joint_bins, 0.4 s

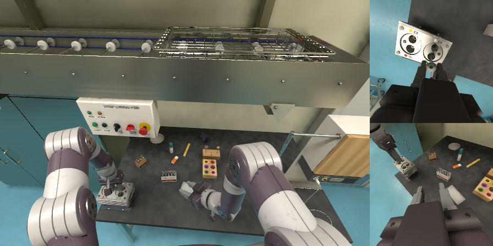R joints -5 -1 78 106 -36 -60 -2, 381 -47 264, 62 57 -54, 67 -74 -1, 40. L joints 14 48 18 92 0 20 -14, 464 293 174, 3 1 -100, 1 -100 -1, 27. Torso joints 773. Base. Camera 27 -7 957, 75 -7 -66, -9 -100 0

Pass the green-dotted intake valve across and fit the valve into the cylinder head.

128 128 128 128 128 128 128 108 128 131 128 126 128 127 128 57 128 128 128 128
